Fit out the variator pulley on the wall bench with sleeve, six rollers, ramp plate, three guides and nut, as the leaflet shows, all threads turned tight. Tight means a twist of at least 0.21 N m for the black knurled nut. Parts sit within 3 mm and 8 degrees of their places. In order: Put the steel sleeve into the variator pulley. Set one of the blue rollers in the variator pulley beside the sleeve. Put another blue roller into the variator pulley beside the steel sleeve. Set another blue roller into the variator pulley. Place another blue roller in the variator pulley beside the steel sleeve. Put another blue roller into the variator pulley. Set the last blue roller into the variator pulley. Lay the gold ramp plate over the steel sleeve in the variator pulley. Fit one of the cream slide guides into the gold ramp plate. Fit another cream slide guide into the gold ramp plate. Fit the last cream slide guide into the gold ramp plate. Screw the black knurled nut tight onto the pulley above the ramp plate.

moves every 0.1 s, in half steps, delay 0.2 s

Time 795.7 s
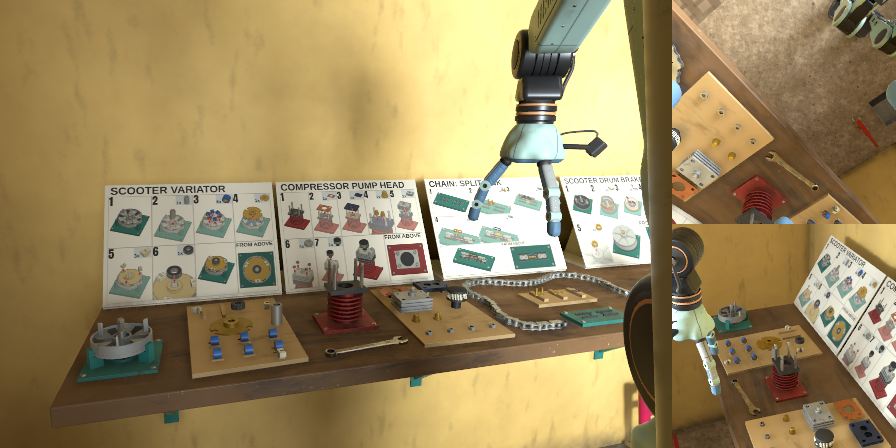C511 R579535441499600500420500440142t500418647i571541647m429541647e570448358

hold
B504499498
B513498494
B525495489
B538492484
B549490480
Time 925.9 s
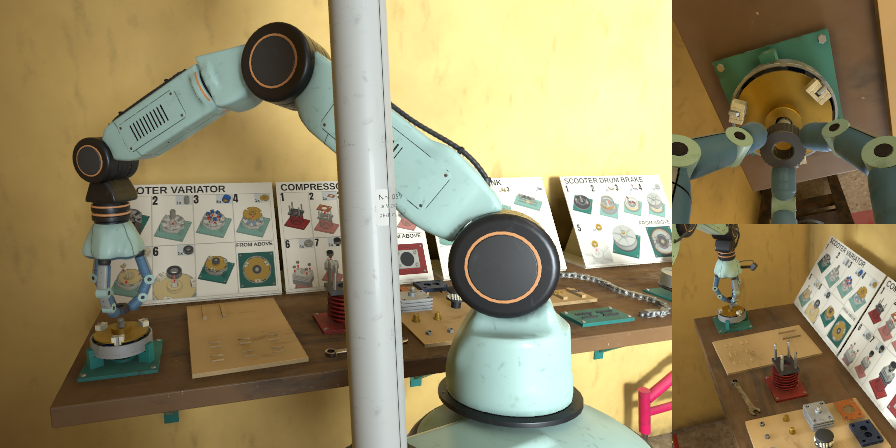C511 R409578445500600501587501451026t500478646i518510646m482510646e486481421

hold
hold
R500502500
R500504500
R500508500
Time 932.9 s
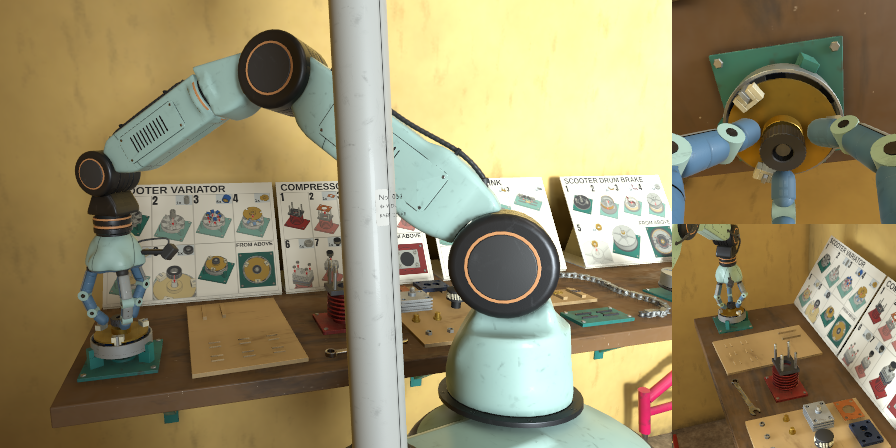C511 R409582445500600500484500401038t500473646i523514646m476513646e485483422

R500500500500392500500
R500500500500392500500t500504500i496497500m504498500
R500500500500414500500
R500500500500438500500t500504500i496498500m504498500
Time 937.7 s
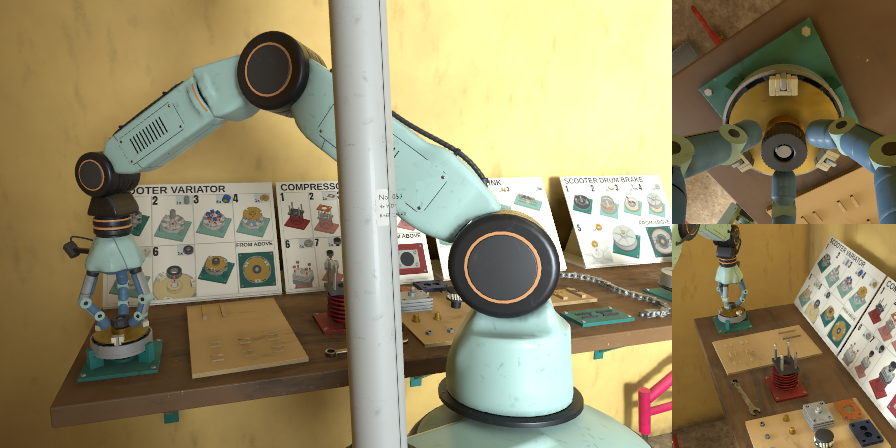C511 R409583445500600500553500585036t500474646i522513646m477513646e484483422

R500500500500390500500
R500500500500388500500
R500500500501390498500
R500500500501390498500
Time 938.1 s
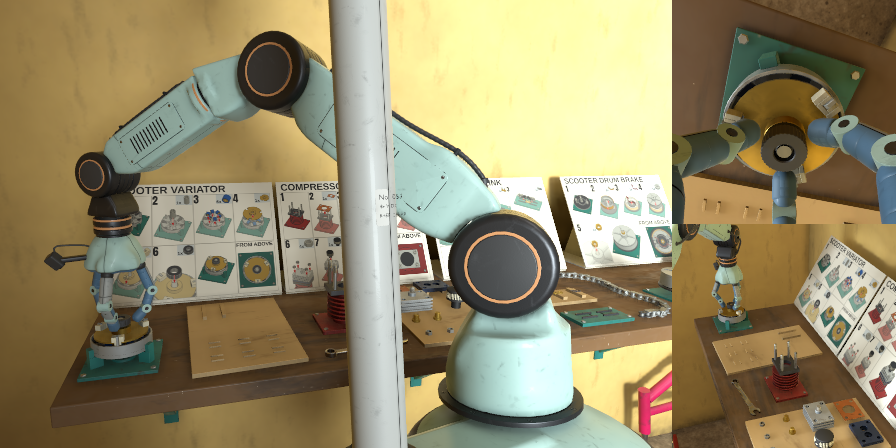C511 R409583445500600500473500596038t500473646i523514646m477514646e484483422

R500500500500390500500
R500500500500390500500
R500500500500388500500
R500500500500388500500
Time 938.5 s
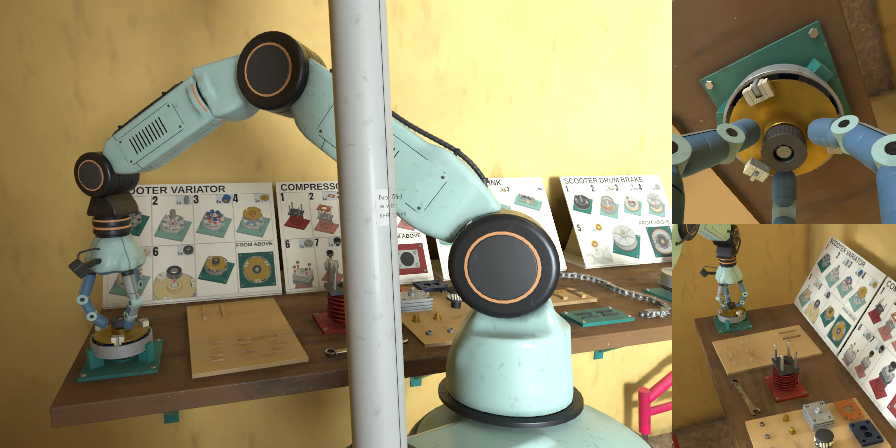C511 R409583445500600500411500545038t500473646i524514646m477514646e484483422

R500500500500390500500
R500500500501390498500
R500500500501388498500
R500500500500390500500
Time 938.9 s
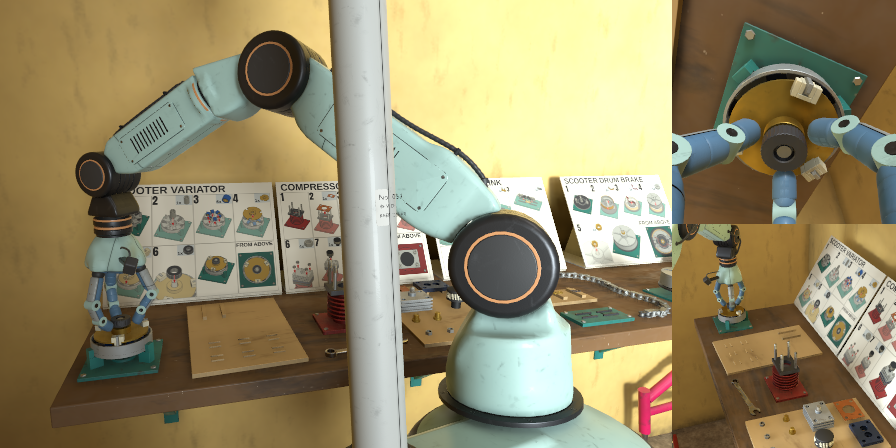C511 R409583445500600500407499464038t500473646i524514646m477514646e484483422

R500500500500388500500
R500500500500388500500
R500500500500388500500
R500500500500390500500
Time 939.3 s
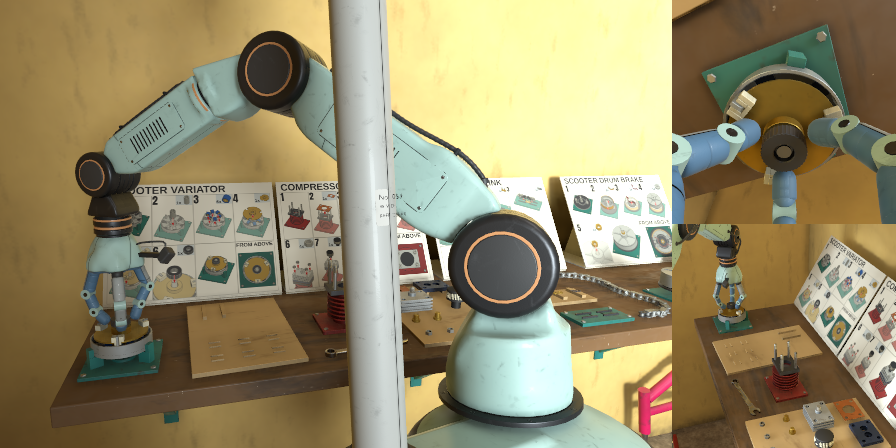C511 R409583445500600500464500407038t500473646i524514646m477514646e484483422

R500500500503392499500
R500500500503390499500
R501500498500394500500t500504500i496498500m503498500
R500500500500412500500
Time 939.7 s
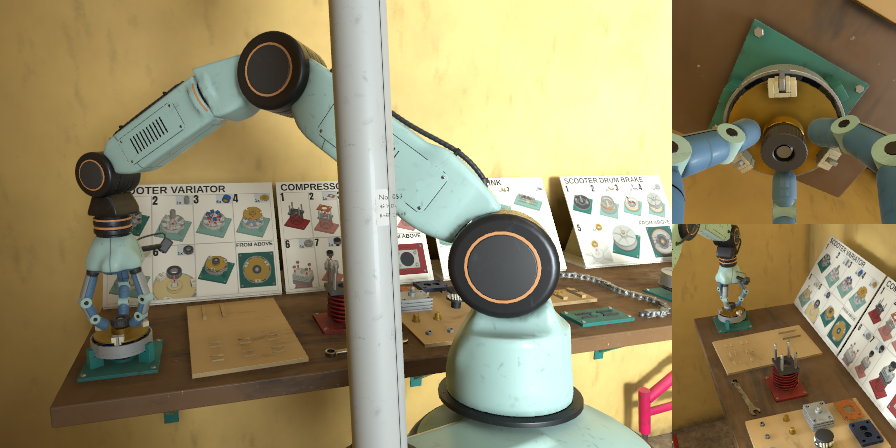C511 R409583445500600500544500410038t500473646i524514646m477514646e484483422

R500500500500436500500i496498500m503498500
R500500500500466500500t500504500i496497500m503498500
R500500500500490500500i496497500m503498500
R500500500500498500500t500499500i501500500m504498500
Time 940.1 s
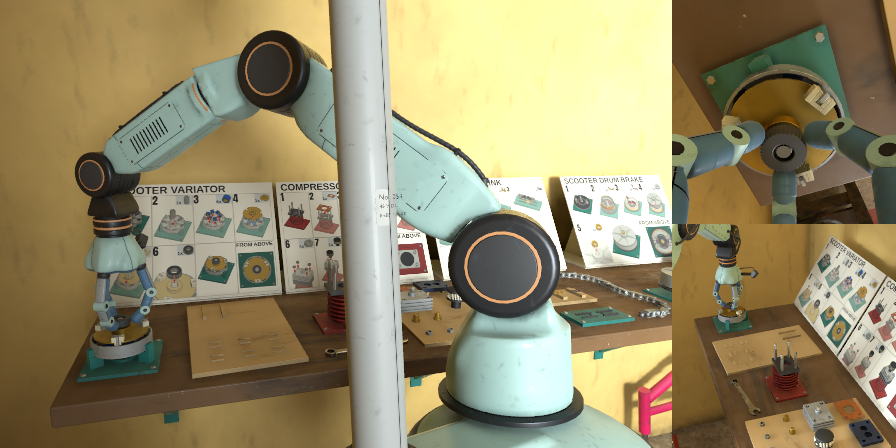C511 R409583445500600500586500450031t500477646i520512646m480512646e484483422

Rt500502499i497498498m503498499
Rt500508497i490494495m509495496
R500502500500504500500t500510496i487492494m510494494
R500500500500524500500i488493495m510494495
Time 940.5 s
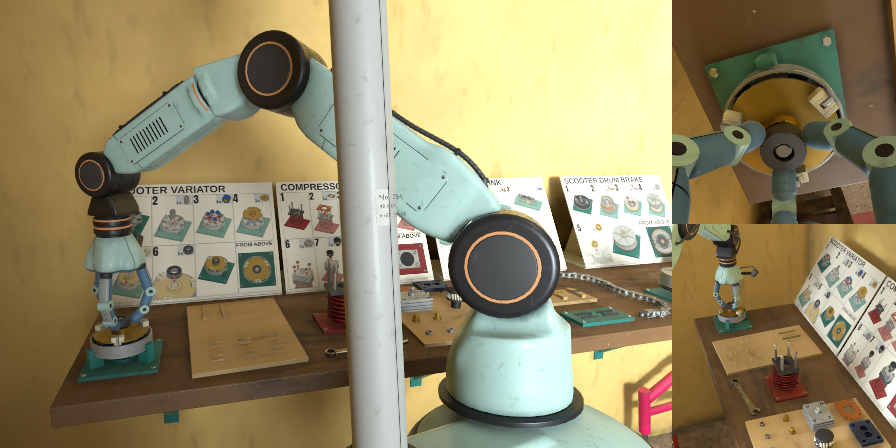C511 R409583445500600500588500452028t500477646i519511646m481511647e484483422

R500500500500548500500
R500500500500576500500
R500500500500598500500
R500500500500608500500i488493494
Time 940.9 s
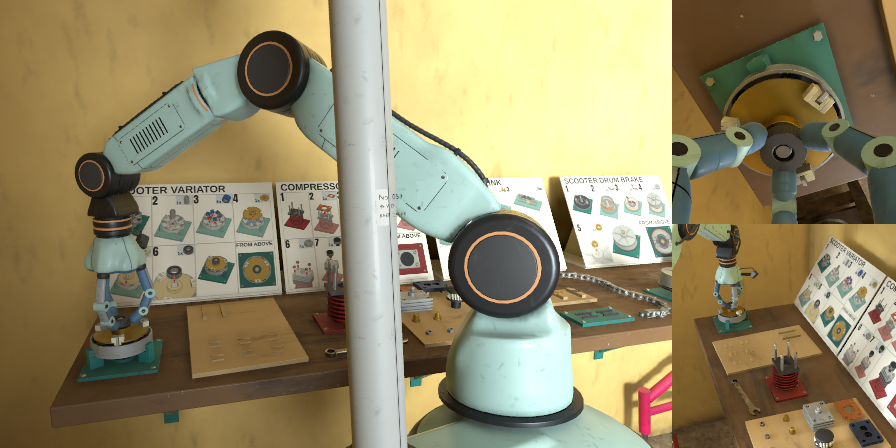C511 R409583445500600500572500431026t500478646i518510646m482511646e484483422

R500500500499612502500t500510496i487492493m512493494
R500500500499612502500t500512495i485491492m514492493
R500500500500612500500i484491492m514491492
R500500500500610500500
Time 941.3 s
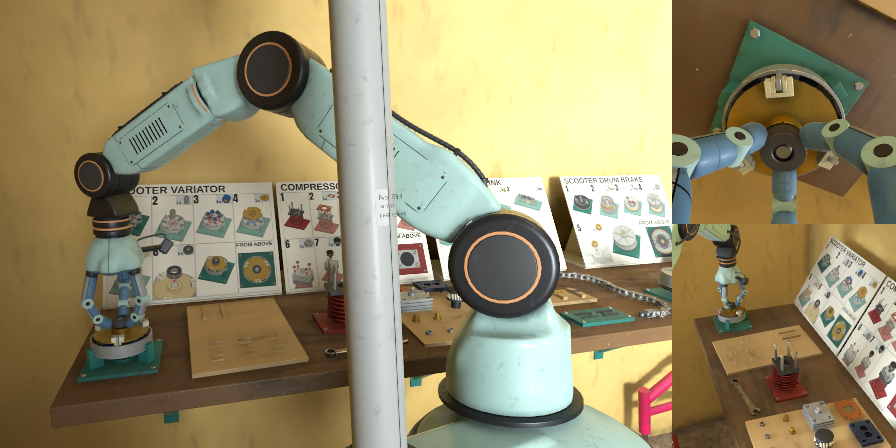C511 R409583445499600500500500400026t500479646i518510646m482511646e484483422

R500500500500610500500i485491492
R500500500499610502500
R499500502499610502500
R499500502500610500500
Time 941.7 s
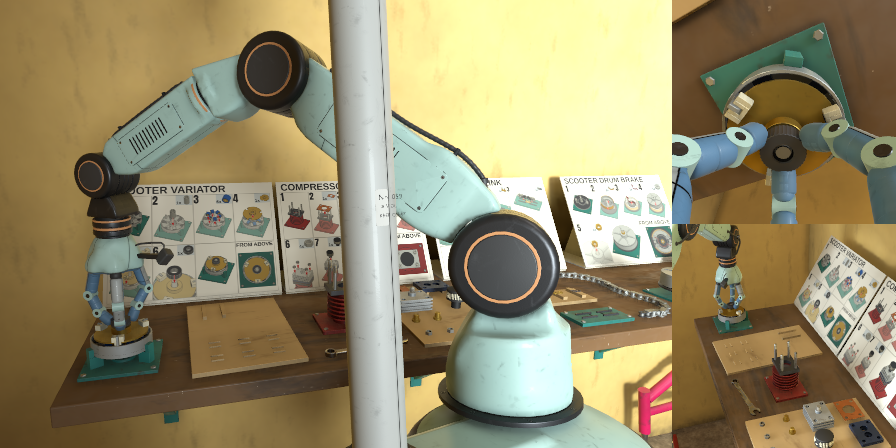C511 R409583445500600500426500433026t500479646i518510646m482510646e484483422

R500500500500610500500
R500500500499612502500
R500500500499610502500
R500500500500610500500
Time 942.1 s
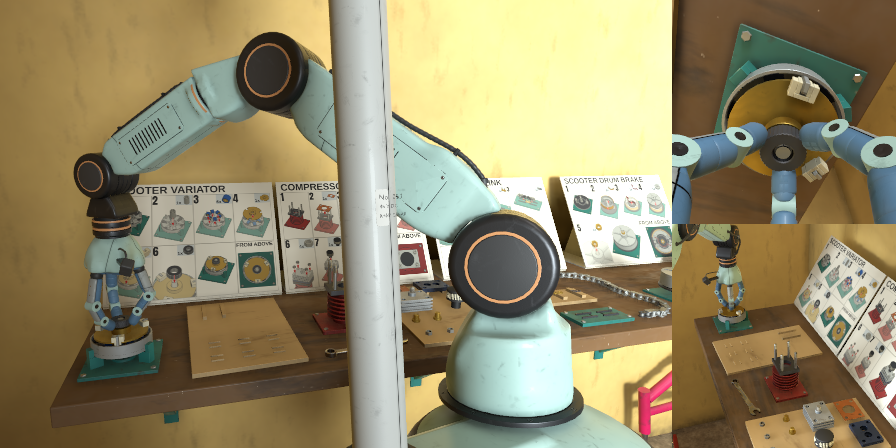C511 R408583445500600500400500510026t500479646i518510646m482510646e484483422

R500500500500612500500
R502500501499610502500
R502500501499610502500
R500500500500610500500
